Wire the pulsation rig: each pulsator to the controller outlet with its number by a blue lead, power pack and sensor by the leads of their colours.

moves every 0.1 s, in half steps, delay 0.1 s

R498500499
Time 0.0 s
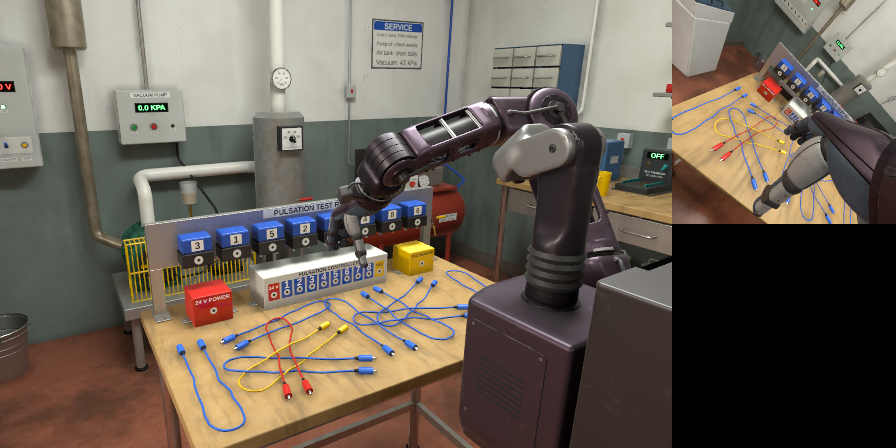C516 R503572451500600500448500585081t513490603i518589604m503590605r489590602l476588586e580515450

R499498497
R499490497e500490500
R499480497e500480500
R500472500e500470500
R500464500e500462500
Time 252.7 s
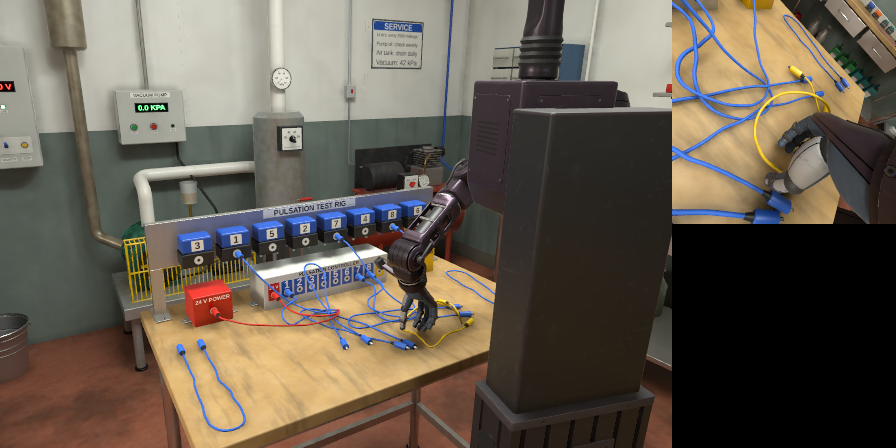C516 R544640514476596489577526558036t513515605i518564606m504564605r489564602l477566592e582554533

R500484498
R500470498e490472511
R500458500e485456516
R498452500e485454516
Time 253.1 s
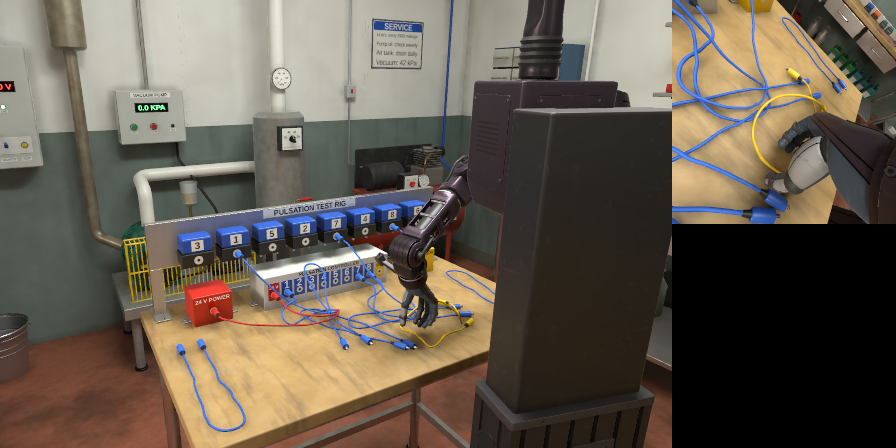C516 R544635514476596489577526558036t513515605i518564606m504564605r489564602l477566592e580548535

R500450502e493456517
R501450506500504500500e501456518
R505448517497508504500e512456524
R510448528495512505500e531458533
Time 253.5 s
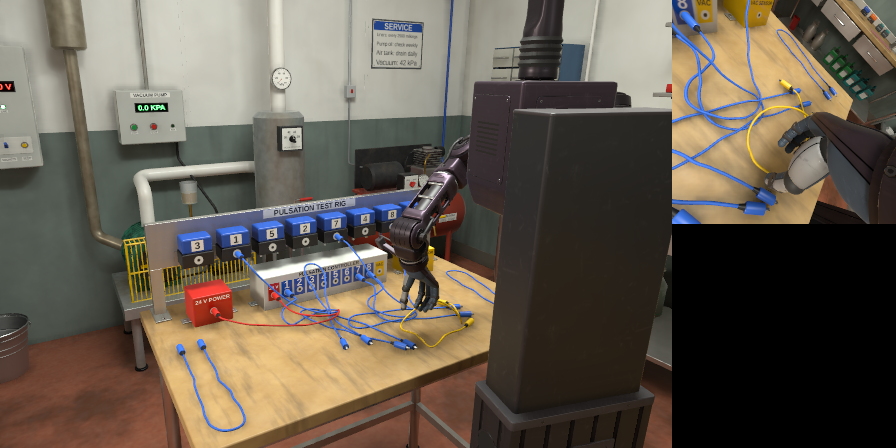C516 R544625515475596489578526557036t513515605i518564606m504564605r489564602l477566592e581539540

R512450536495514507500e543464535
R512454536495514507500e546470532
R508464528497510506500
R505478517497506504500
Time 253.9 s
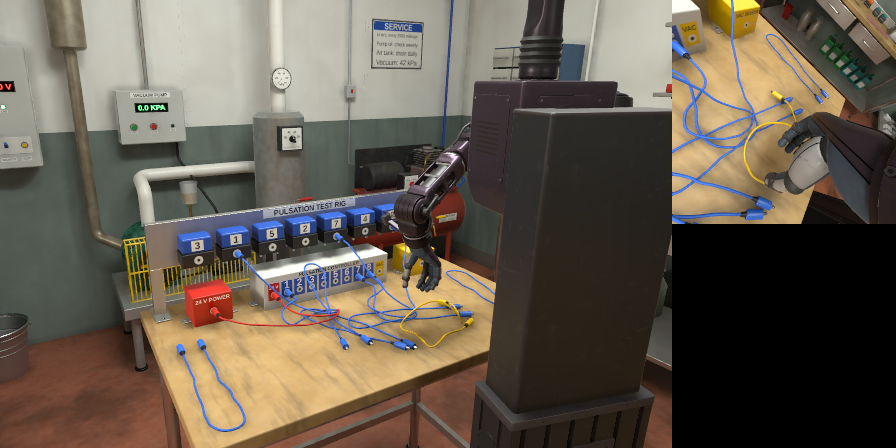C516 R546614522469594488582533548036t513515605i518564606m504564605r489564602l477566592e589532546

R501490506500504502500
hold
hold
hold
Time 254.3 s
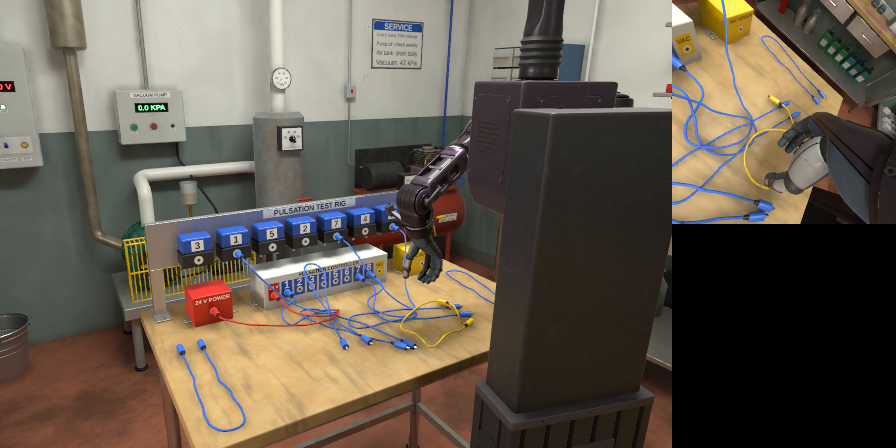C516 R547612524468594489582534546036t513515605i518564606m504564605r489564602l477566592e590531547

R506500499500502500500t500504500i500496500m500496500r500496500l500496500
R516502501500504498500t500506499i500497499m500499499
R538506502503512496500t500504500i500496500m500497500
R562510504505518495500t500504500i500498500m500499500e524486512
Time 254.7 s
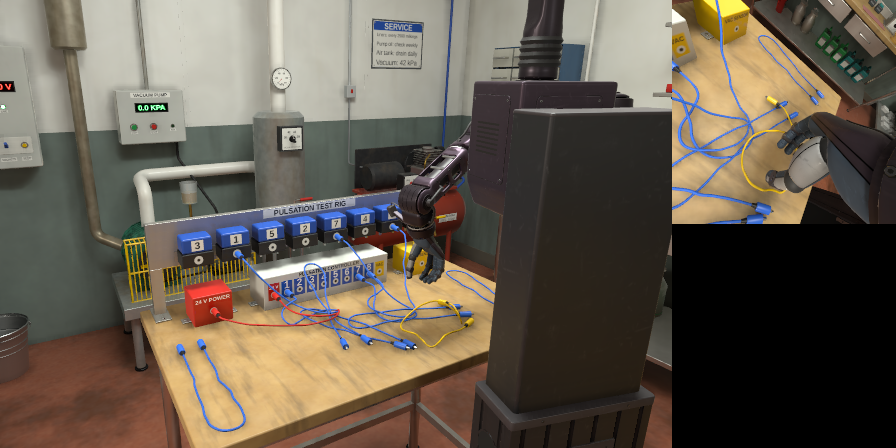C516 R551613524468594491584533543029t513519604i518561605m504562605r489560602l477562592e593532548

R590514506505526493500t500500501m500498500e520464513
R608516507506534489500t500499500m500499500e530470515
R620518509506538487500e552492516
R624518510506538487500e570504517
